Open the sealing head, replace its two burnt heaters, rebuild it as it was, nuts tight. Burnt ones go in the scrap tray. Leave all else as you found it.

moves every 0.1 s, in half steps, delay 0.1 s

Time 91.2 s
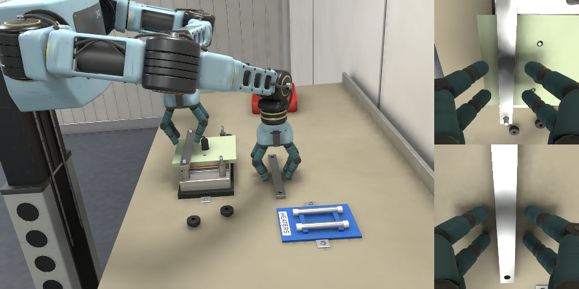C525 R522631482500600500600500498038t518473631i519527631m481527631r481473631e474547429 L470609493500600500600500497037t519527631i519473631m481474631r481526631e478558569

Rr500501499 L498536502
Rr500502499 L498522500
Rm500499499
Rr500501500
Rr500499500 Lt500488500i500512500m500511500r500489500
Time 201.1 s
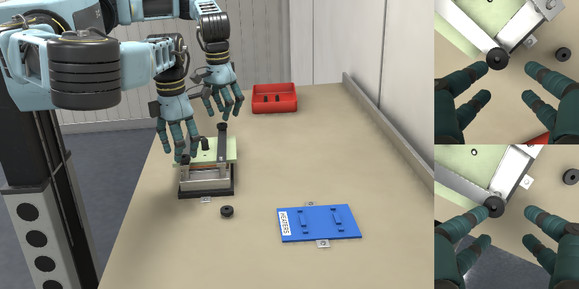C525 R470603463500600501563501422037t519473631i519526631m481526631r481474631e449537391 L491604522501600500422501562037t519526631i519473631m481474631r481526631e473542596

R558518438498372498500e469498479 L457506547500374500500
R560532442498370498500e482502489 L455514543500372500500
R560544446500368498500 L457522541500370502500
R562554448500368500500 L455528537500370502500
R562562450500370498500 L457534535500372502500
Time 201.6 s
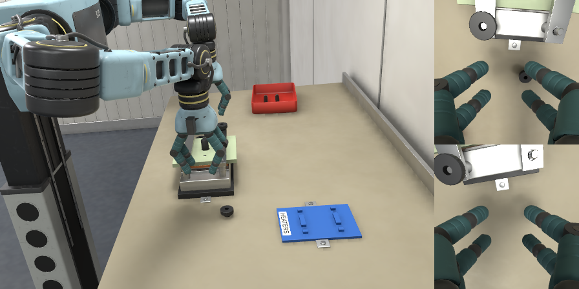C525 R483610452499600501600501500037t519473631i519526631m481526631r481473631e444538388 L483607530501600500402501479037t519526631i519473631m481474631r481526631e468545605

R559564452498374498500 L457540531502372500500
R555562456498380498500e516512510 L457544529502372500500e477520525
R547552463498400498500 L457544529500370500500
R535540473500422498500 L457546527500372500500
R520524485500452498500 L461546527500374500500
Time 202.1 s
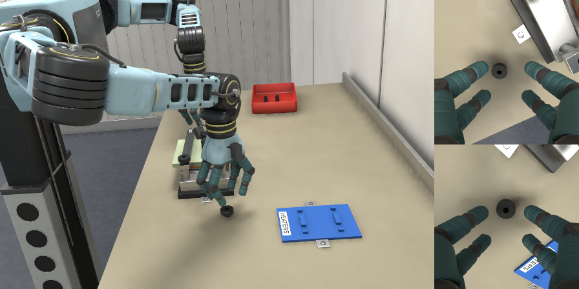C525 R494622443499600500572500569037t519473631i519526631m481527631r481473631e446541389 L475615536500600500455500411037t519526631i519473631m481474631r481526631e462549611

L465546523500382500500
L471540517500402500500
L480534513500426500500
L488522508500456500500
L494510504500478500500
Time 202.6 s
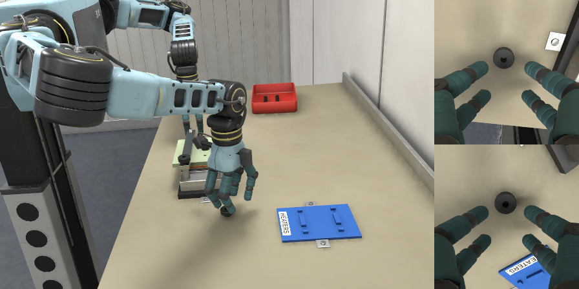C525 R495623442500600500564500577037t519473631i519526631m481527631r481473631e446541390 L470623540499600500517500402037t519526631i519473631m481474631r481526631e458555614

hold
hold
hold
hold
R498514500 L498516502
R496530498 L498530502
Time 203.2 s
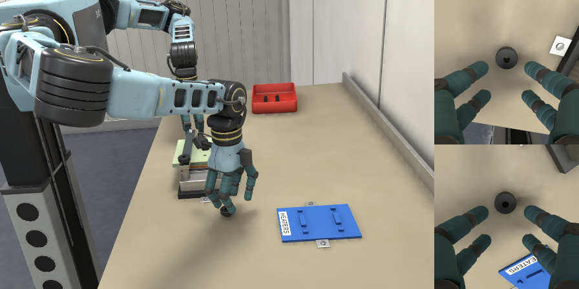C525 R495624442500600500564500577037t519473631i519526631m481527631r481473631e447542390 L470624540500600500521500402037t519526631i519473631m481474631r481526631e458555614

R496542498 L498542502
R496542498 L498540500
R498530500 L496530500
hold
hold
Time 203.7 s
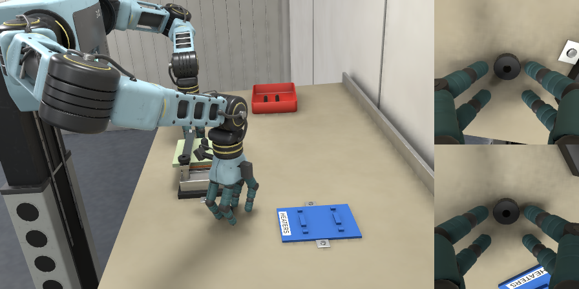C525 R495631442500600500564500577037t519473631i519526631m481527631r481473631e448544391 L469631540499600500521500402037t519526631i519473631m481474631r481526631e457558613

Rt500505500i500494500m500495500r500505500 Lt500495500i500506500m500505500r500495500
Rm500491500r500509500 Li500510500m500509500r500491500
Rt500505500m500494501r500504500 Lt500495500i500505500m500504500r500496500
Rt500505500i500494500m500496500r500504500 Lt500495500i500505500m500504500r500496500
Rt500505500m500497500r500504500 Lt500499500i500501500m500500501r500500501
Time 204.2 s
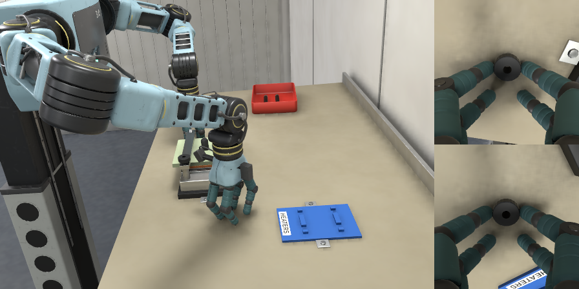C525 R495631442500600500564500577026t519479631i519521631m481520631r481479631e448544391 L469631540499600500521500402026t519521631i519479631m481479631r481520631e457558613

Rt500503499i500494498m500495499r500505499 Lt500494498i500511497m500509498r500491498
Rt500508497i500485494m500486495r500514495 Lt500489495i500520492m500518493r500483493
Rt500514494i500476489m500479491r500521491 Lt500485494i500526489m500523490r500477490
Rt500515494i500476489m500481491r500519491 Li500524489m500517492r500483492
Rt500517494i500475490m500486494r500514494 Lt500484495i500525489
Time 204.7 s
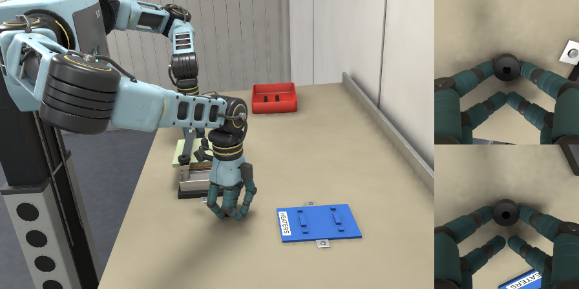C525 R495631442500600500564500577022t519481630i519519631m481506626r481494626e448544391 L469631540499600500521500402022t519519630i519481631m481494626r481506626e457558613

Ri500475489r500510495
hold
hold
R498494500 L498496500
R498488500 L498490500
R498474500 L498474500
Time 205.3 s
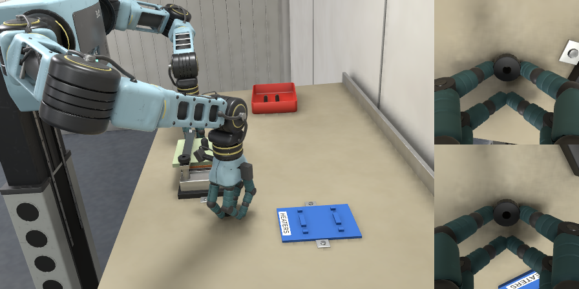C525 R495630442500600500564500577022t519481630i519519631m481505627r481494626e448544390 L469631540499600500521500402022t519519630i519481631m481494626r481506626e457558613

R498458502500496500500 L498454500500498500500
R498436510500480500500 L498424498500492500500
R497420520500458500500e502468500 L500402492500480500500e514458498
R499422534500426500500 L501400474500446500500
R499432544500400500500 L501412456500412500500
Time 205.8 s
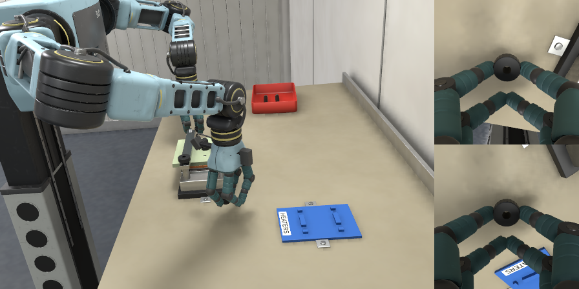C525 R495620444500600500553500585022t519481630i519519631m481505627r481494626e447540390 L470618539500600500527500404022t519519630i519481631m481494626r481506626e459552613

R498446552500382500500 L502428442500384502500
R498452556498374500500 L504442438500372502500
R498454556498372500500e535478529 L508460440500368500500
R494456556500370500500e533478529 L510476444500366500500
R490462556500370500500e531478529 L510488446500366500500
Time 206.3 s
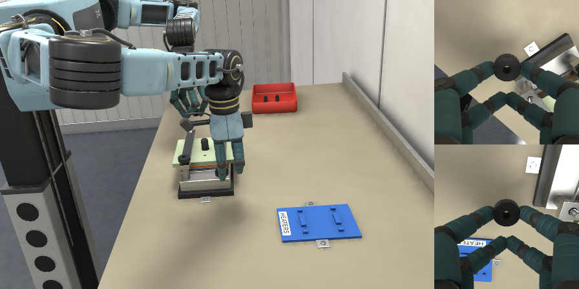C525 R495609454500600500475500597022t519481630i519519631m481505627r481494626e452536394 L471606528500600500588500452022t519519630i519481631m481494626r481506626e468553603

R486472554500370500500 L510494450500366500500
R482482549500370500500 L511496452500366500500
R481490545500370500500 L511498454500366500500
R479494543500370500500 L509500458500370500500e515514458
R477498541500372500500 L507502462498376498500
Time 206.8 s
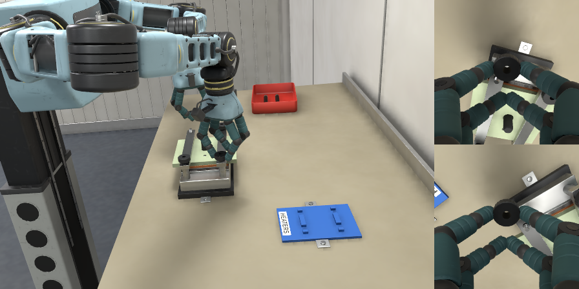C525 R493605464500600500408500540022t519481630i519519631m481505627r481494626e457534399 L474605518499600500591501541022t519519630i519481631m481494626r481506626e473557593

R477498537500372500500 L505506472498398498500
R477498535500372500500e516496516 L503510480498422498500
R477500531500374500500e515498518 L500508490500454500500
R479502527500382500500e514496516 L500506496500476500500
R481506521500402500500
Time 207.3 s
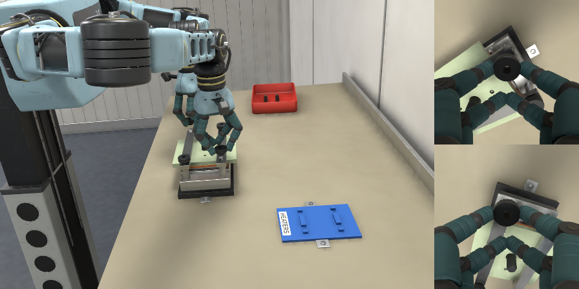C525 R488605471500600500411500455022t519481630i519519631m481505627r481494626e461533402 L475606513500600500553500585022t519519630i519481631m481494626r481506626e473559589

R488508516502426500500 L498500500
R492508510502456500500
R494504506
R496502502500492500500
hold
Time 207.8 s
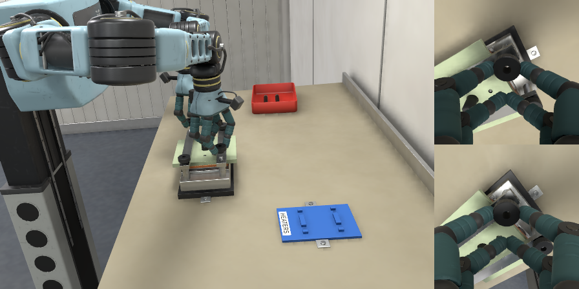C525 R487606474500600500436500423022t519481630i519519631m481505627r481494626e461534403 L475606513500600500550500586022t519519630i519481631m481494626r481506626e473559589

hold
hold
R498502498500480500500 L500502504500480500500
R496506496500464500500 L500508506500462500500
R496510496500464500500 L500512506500462500500
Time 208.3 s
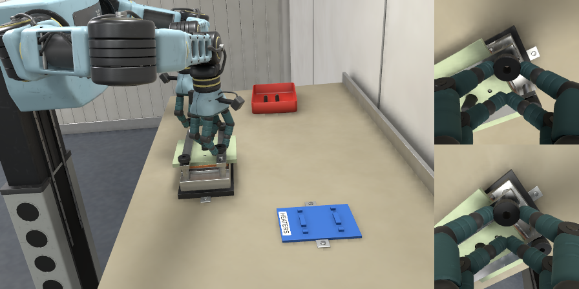C525 R486606473500600500443500418022t519481630i519519631m481505627r481494626e461534403 L475607513500600500543500590022t519519630i519481631m481494626r481506626e473560589

R496514498 L498514504
R496514498 L498514502
R496512500 L498514502
R498510500 L498510502
R498506502500508498500 L498506500500508500500
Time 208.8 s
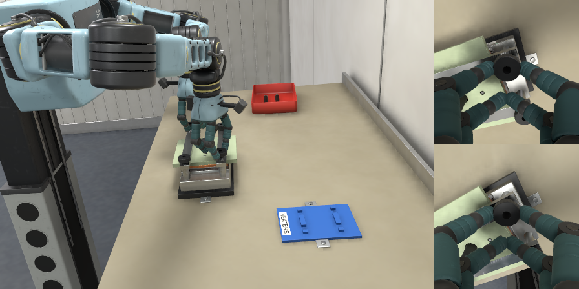C525 R486609473500600500452500412022t519481630i519519631m481505627r481494626e461535403 L475609513500600500534500594022t519519630i519481631m481494626r481506626e472561590

R504504506500548498500e506496508 L494504494500548500500
R510500512500596500500 L488502488500596500500
R516500514500634500500 L482500485500634500500e512480486
R520500513500652500500 L478500485500652500500e512474486
R522500509500658500500 L476500491500656500500e510472490
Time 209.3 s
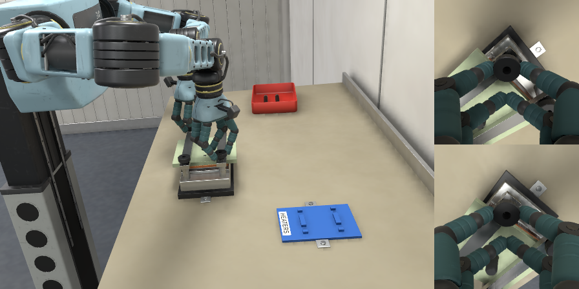C525 R488610474500600500415500447022t519481630i519519631m481505627r481494626e463536404 L474610511500600500575500566022t519519631i519481631m481494626r481506626e474560588

R524500503500660500500 L472500495500658500500e510476494
R524500497500660500500 L472500501500660500500e508476498
R522500493500660500500 L472500507500660500500
R518500487500660500500 L474500511500660500500
R517500482500662500500 L477500517500660500500
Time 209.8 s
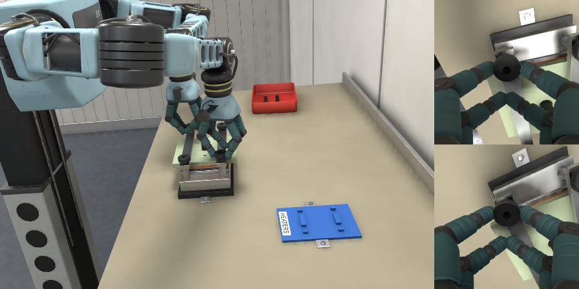C525 R493610474500600500421500561022t519481630i519519631m481505627r481494626e464537406 L468610511500600500588500453022t519519631i519481631m481494626r481506626e476554587

R511500480500662500500 L481500521500660500500
R507500478498660500500e490504488 L485500526500660500500
R501500476498660500500e490500488 L491500528500660500500
R495500476500660500500e486500484 L497500528500660502500
R491498478500660500500e485502482 L503500528500660500500
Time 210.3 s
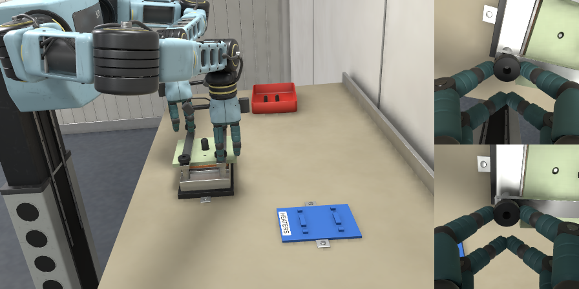C525 R495610470500600500520500598022t519481630i519519631m481505627r481494626e462538403 L466610515500600500498500400022t519519631i519481631m481494626r481506626e475550591

R485500480500660500500e485506482 L509500526500660500500
R480500483500660500500e486506484 L513500522500660500500
R476500487500660500500e486504484 L517500519500660500500
R474500493500662500500e488504488 L522500515500660500500
R474500497500662500500e490504490 L524500509500660500500
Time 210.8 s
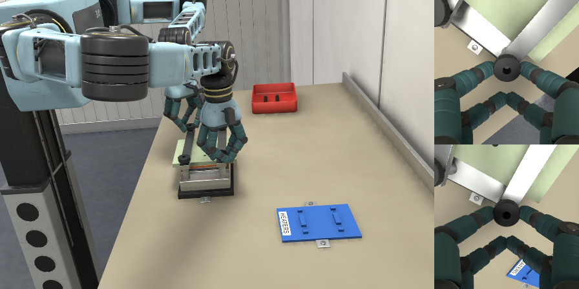C525 R491610466500600500596500526022t518481630i519519631m481505627r481494626e458538399 L468610520500600500410500457022t519519631i519481631m481494626r481506626e474545595

R474498503500662500500e492506492 L524500503500660500500
R476498509500660500500e498508498 L524500499500660500500
R478500513500660500500e504506504 L522500493500660500500
R481500517500660500500e506508506 L520500487500660500500
R485500522500662500500e510506508 L517500482500660498500
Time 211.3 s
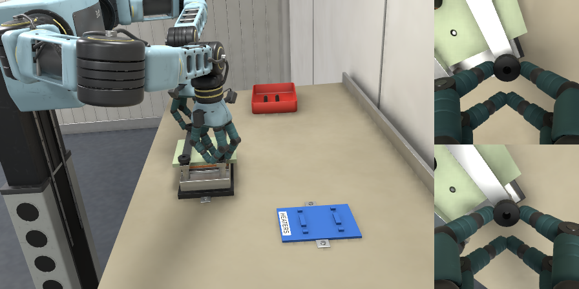C525 R487610468500600500567500425022t518481630i519519631m481505627r481494626e458539399 L473610519500600500421500561022t519519631i519481631m481494626r481506626e475541594

R489500524502654500500t500512496i500480492m500492496r500508496e512506512 L513500480500652500500t500488496i500520492m500507497r500493497
R493500518502612500500t500504499i500493498m500497499r500503499e508506508 L506500484500612500500t500496499i500507498m500502499r500498499
R496498512500564500500t500499500i500501500m500501500r500499500 Lt500501500i500499500m500499500r500501500
Rt500497500i500503500m500503500r500497500 Lt500503500i500497500m500497500r500503500
R498500502t500495500i500505500m500505500r500495500 Lt500505500i500495500m500495500r500505500
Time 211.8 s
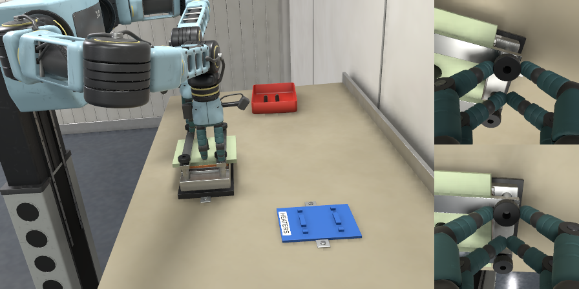C525 R486610471500600500502500400026t518479631i519521631m481507627r481492627e459540400 L475610516500600500479500598026t519521631i519479631m481492626r481507626e476540591

Rt500492500i500507500m500515502r500487502 Lt500507500i500493500m500487503r500513503
Rt500495500m500516503r500485503 Lt500505500m500485504r500515504
Rt500498500i500503500m500514503r500487503 Lt500502500i500497500m500486504r500514504
R498498500500492500500m500509502r500491502 L498500502500492500500
R500498494500450500500i500499500r500495502 L494500508500452500500m500495501r500505501
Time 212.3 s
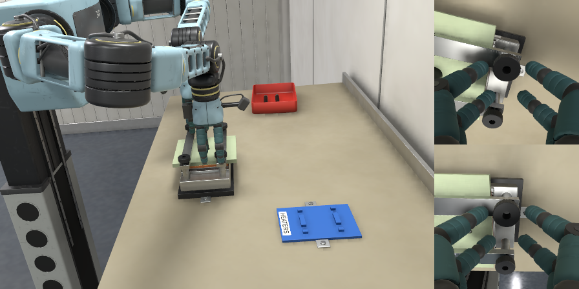C525 R486610471500600500502500400038t518473631i519527631m481524630r481477630e459540400 L475610516500600500479500598038t519527631i519473631m481477630r481523630e476540591

R502498486500404500500r500497501 L492500516500404500500m500497501r500503501
R507500480500366500500r500498501e490494490 L485500520500366498500
R509500480500348500500e490488488 L481498519500350498500
R515500482500342500500 L478498515500344500500r500501500
R518500485500340500500 L476500511500342500500
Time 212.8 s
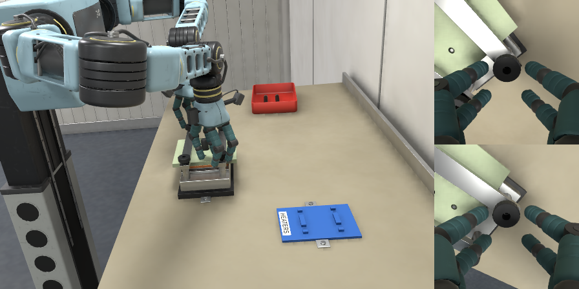C525 R487610467500600500575500434037t518473631i519527631m481526631r481474631e458539399 L473610519500600500414500551038t519527631i519473631m481474631r481526631e474542594

R522498491500340500500 L474500505500340500500
R524498495500340500500e508494506 L474500499500340500500
R522498503500338500500e512492512 L474500493500340500500e502514494
R522498507500338500500e514492516 L476498489500340500500
R520498513500338500500e517496519 L478500485500340500500
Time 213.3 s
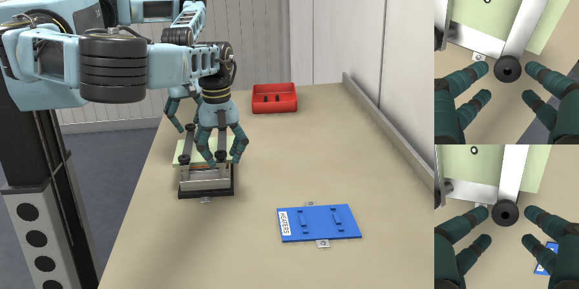C525 R492610466499600500593501538037t518473631i519527631m481526631r481474631e459538400 L468610519500600501416500446038t519527631i519473631m481474631r481526631e474545594

R518500517500340498500e517498521 L483500481500340500500
R511500522500340498500e517498521 L487500480500340500500
R507500524500340500500e519496525 L491500476500340500500
R501498526500340500500e515496518 L497498476500340500500
R497498526500340500500e517496523 L503498476500340500500
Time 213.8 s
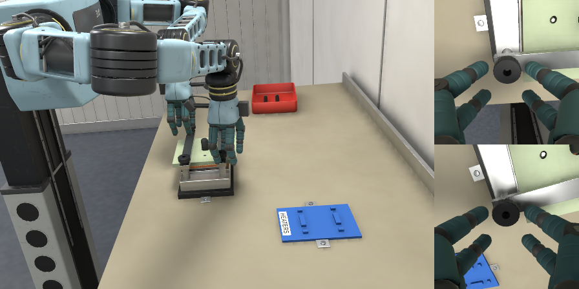C525 R495610470500600500507500600037t518473631i519527631m481526631r481474631e462537404 L466610515499600500510500401038t519527631i519473631m481474631r481526631e475550590

R491498524500340500500e512500516 L509498478500340500500
R485498524500340498500e512498516 L513500480500340500500
R481500519500340500500e508500510 L516500484500340500500
R478498515500340500500e504496506 L520500489500340500500
R476500511500338500500e502496502 L522500495500340500500
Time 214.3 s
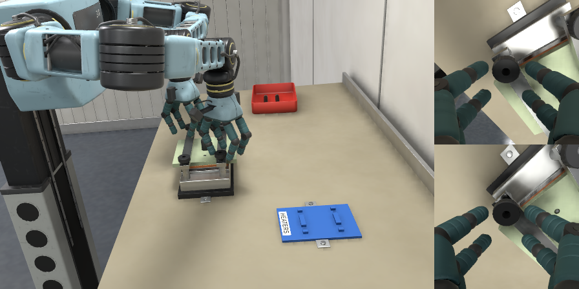C525 R493610475500600500414500551037t518473631i519527631m481526631r481474631e464537406 L469610511499600499593501465038t519527631i519473631m481474631r481526631e475554587

R474498505500338500500e498494498 L522500501500340500500
R472498501500340500500e496494496 L522498507502340500500
R472500495500340500500t500505501i500495500m500496501r500505500e492496490 L520500511502340500500t500494500i500505500m500505500r500495500
R474500489500340500500t500509501e488494484 L518500515500342500500t500490500
R478498485500348500500t500505500i500495500m500496500r500505500 L513498518500350498500t500495500i500505500m500505500
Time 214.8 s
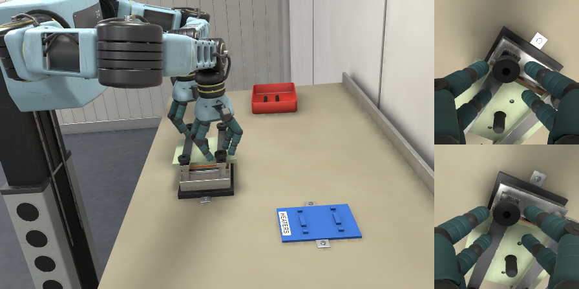C525 R488610475500600500416500445030t518477631i519524631m481524631r481477631e463536405 L474610512500600500574501568030t519522631i519476631m481477631r481524631e474559588

R486498488500388500500t500506500i500495500m500494500r500505500 L508500516500390498500t500495500i500505500m500505500r500495500
R490500494t500502500i500497500m500497500r500503500 L502500510500436500500t500501500i500505500m500505500r500495500
R494500498500474500500t500508497i500491497m500490497r500509497 L500500504t500499500i500501500m500501500r500499500
Rt500513495i500482493m500483493r500517493 Lt500493498i500510497m500509497r500492497
Rt500518492i500476489m500478490r500522490 Lt500486495i500519493m500517493r500484493
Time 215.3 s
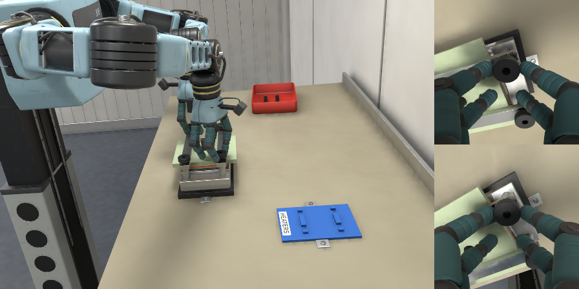C525 R486610473500600500452500412024t518481631i519521631m481517630r481483630e462535403 L475610514500600499533501594026t519521631i519478632m481481631r481519631e472561590

R498498500r500517492 Lt500483493i500525489m500522489r500478490
Rt500518493i500475489m500490495 Lm500517492r500484493
Rt500517494m500491496r500509496 Lt500483494i500526489r500489496
Lt500484494
R496496498 L496496498
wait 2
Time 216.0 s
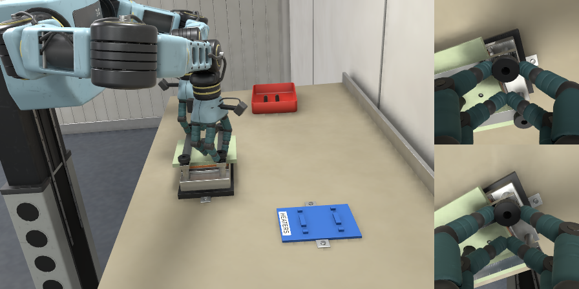C525 R486610473500600500452500412022t519482631i519520631m481506626r481494626e461535403 L475610514500600499533501594022t519518630i519480631m481494626r481506627e472561590

Ri500477490m500492496r500508496
Rt500516494i500478491m500493497r500507497
hold
Rt500515494m500494497r500506497
R500498502500526500500i500479492 L494498496500526500500
R506498508500574500500i500480492r500505497 L490498488500574500500
R512498510500618500500e512504516 L486498484500618500500
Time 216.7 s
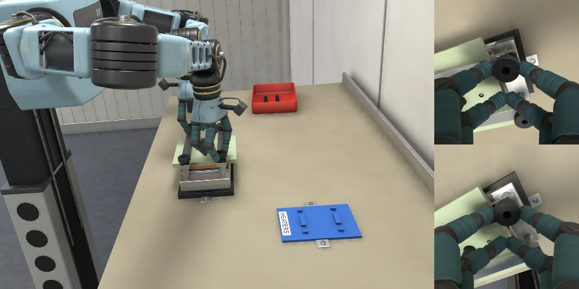C525 R486610473500600500447500415022t519482631i519520631m481506626r481494626e462536403 L475610513500600499539501592022t519518630i519480631m481494626r481506627e472560590

R516498512500646498500e513502518 L481498481500644500500
R520498509500656498500i500478491r500507497e512502516 L476498485500654500500
R522496505500660500500t500516494i500477490m500492496r500508496e510506512 L472498489500658500500
R522498499500660500500e506504508 L472498495500660500500
R520498493500662500500e502504502 L470498501500660500500
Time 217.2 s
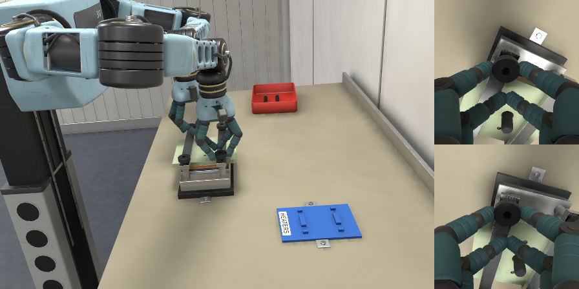C525 R490610475500600500400500499022t518482631i519520631m481506626r481494626e464536406 L471610510500600499598501517022t519518631i519480631m481494626r481506627e475556587

R518498489498662500500e500506498 L472498507500660500500
R516496484500662500500e498504498 L474498513500660500500
R513498480500660500500e494506492 L477498517500660500500
R507498478500660500500e490502488 L481498521500658500500
R503498476500660500500e488506484 L487498524500658500500
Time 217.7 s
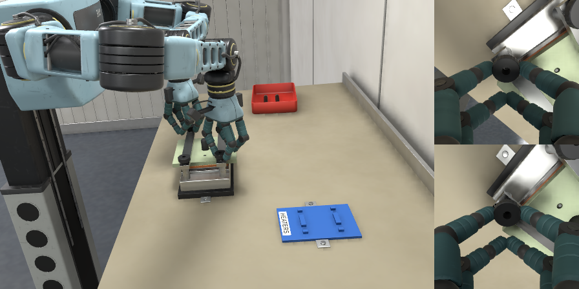C525 R494610473500600500455500589022t518482631i519520631m481506626r481494626e463537405 L467610512499600500559500420022t519518631i519480631m481494626r481506627e476552588

R497498476498660500500e487504482 L493498526500658500500
R493496476498660500500i500478491m500493497r500507497e486502484 L499498526500660500500i501524489r500492495
R487498478500660500500e485502482 L503498526500660500500
R483498481500662500500e485502482 L509498524500660500500
R478498483500662500500e485504482 L515498520500660500500
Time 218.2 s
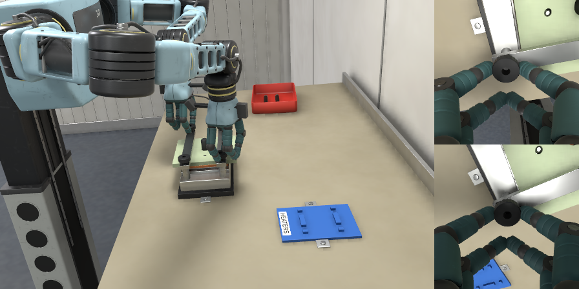C525 R494610468500600500560500580022t518482631i519520631m481506627r481494626e460538401 L466611517499600501455500410022t519518631i519480631m481494626r481506626e475547592

R476498489500662500500t500515495i500479492m500494497r500506497e486504486 L520498517500660500500
R474498495500660500500e488504488 L522498511500660500500
R474498499500660500500t500514495i500480492m500495497r500505497e490506492 L524498505498660500500
R474498505502660500500t501513495i500481493m500496498r500504498e494504494 L524498501498660500500
R476498509502662500500t501512496i500482494m500497499r500503499 L524498495498660500500
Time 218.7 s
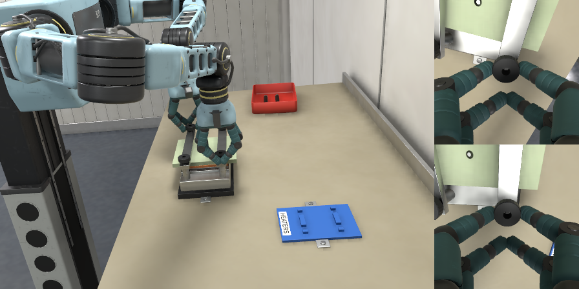C525 R489610466500600500598500482022t518482631i519520631m481506627r481494626e457539398 L470611520500600501400500500022t519518631i519480631m481494626r481506626e474543595

R480498513502662500500m500498499 L522498489500660500500
R483498518500662500500m500497499 L518498485500660498500
R487498522500660500500t500512496i500483494m500498499r500503499e512504510 L515498480500660498500
R491498520500634500500t500506498i500492497m500499499r500501499 L509498480500634500500t500492498i500513496m500505498r500495498
R494498512500588500500t500501500i500501500m500499500r500500499 L504498486500586500500t500501500i500501500m500499500r500499500
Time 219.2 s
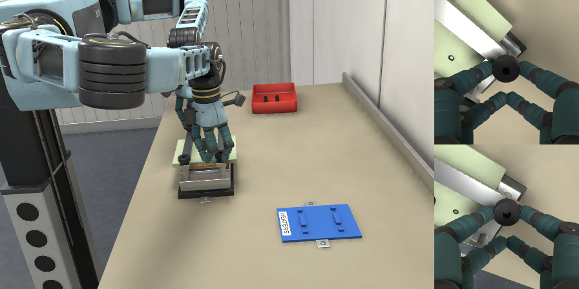C525 R486610469500600500528500404022t519481631i519520631m481507627r481493627e458540400 L474611517501600500454500589022t519518631i519480631m481494626r481506626e476540592

R496498506t500498500i500502500m500502500r500498500 L500498492500542500500t500502500i500498500m500498500r500502500
Rt500496500i500504500m500504501r500496501 Lt500504500i500496500m500496500r500504500
Rt500493499i500508500m500513502r500488502 Lt500507500i500492500m500488502r500512502
Rt500492499i500507500m500515503r500486503 Lt500507500m500486503r500515503
Rt500496500i500503500m500514503r500486503 Lt500504500i500497500m500486504r500514504
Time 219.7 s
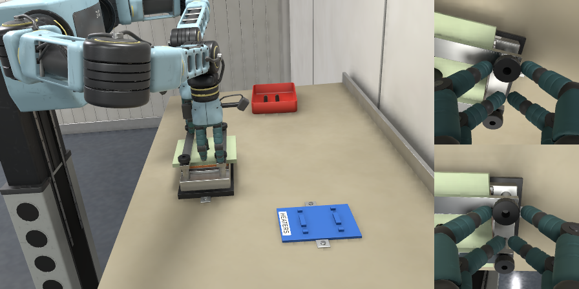C525 R485610470500600500501500400034t519475631i519525631m481513628r481487628e459540400 L475610516501600500480500598034t519525631i519475631m481487628r481513627e476540591

Rm500510502r500490502 Lt499500500m500490503r500510503
R498498496500474500500t500501500 L496498506500474500500t500499500m500493502r500506502
R500498488500426500500t500501500r500496501 L492498512500426500500r500504501
R505498482500382500500t500501500 L487498518500382500500
R509498480500354500500e490492490 L483500520500356500500e491508520
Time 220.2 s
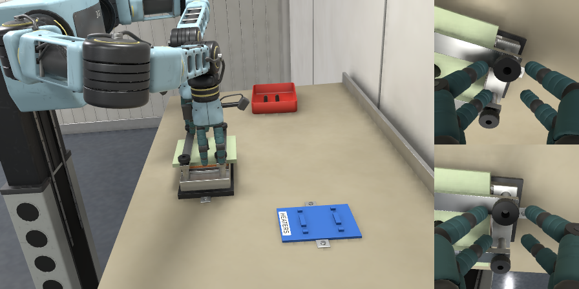C525 R486610469500600500522500402038t519473631i519527631m481525631r481475631e458540399 L475610517500600500460500592038t519527631i519473631m481475631r481525631e475541592

R513500482500344500500e496490494 L481500517500346500500e491510518
R516500484500340500500m500501500e496490496 L478500513500342500500e494512512
R520500489500340500500e500492500 L476500507500340500500e496514508
R522498493500340500500e504494502 L474498503500340500500
R524498499500340500500e510494508 L474498497500340500500
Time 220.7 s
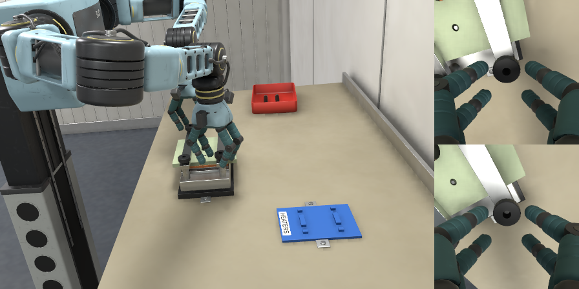C525 R489610466500600500596500472038t519473631i519527631m481526631r481474631e457539398 L471610520500600500400500509038t519527631i519473631m481474631r481526631e474543595

R522498505500340500500e512496512 L472500493500340500500
R522498511500340500500e516496516 L476500487500340500500
R520500515500340500500e517496521 L480500483500340500500
R515500520500338498500e519496523 L485500480500340500500
R509500522500338498500e517498521 L489500478500340500500
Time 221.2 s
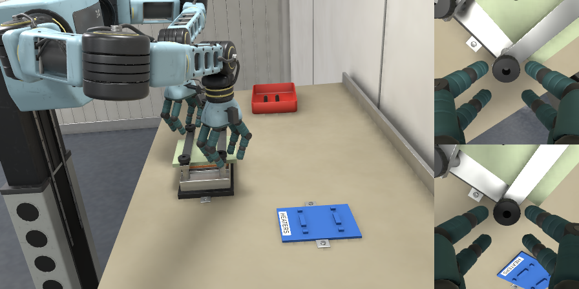C525 R494610467499600500568501574038t519473631i519527631m481526631r481474631e460538402 L467610517500600500447500415038t519527631i519473631m481474631r481526631e475547592

R503498526500338500500e515500520 L495498476500340500500
R499498526500340500500e515500520 L501498476500340500500
R495498526500340500500e514496516 L507498476500340500500
R489498524500340500500e513494518 L511500478500340500500
R483498522500340500500e510496512 L515500482500342500500
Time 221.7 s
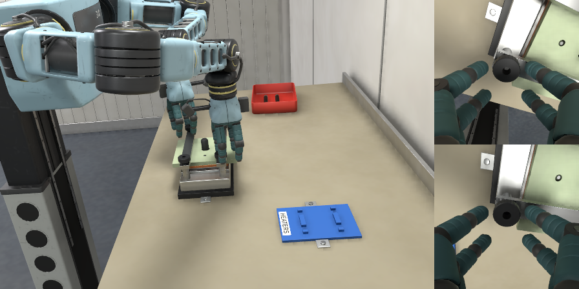C525 R494610472500600500464500593038t519473631i519527631m481526631r481474631e463537405 L467610513499600500552500415038t519527631i519473631m481474631r481526631e476552588

R479500517500340500500e506496510 L518500487500342500500
R476500513500340500500e502498502 L520500493500340500500
R474498507500340500500e500496500 L522500497500340500500
R472498503500340500500e496496494 L522498503500340500500
R472498497500340500500e492494490 L522500509502340500500
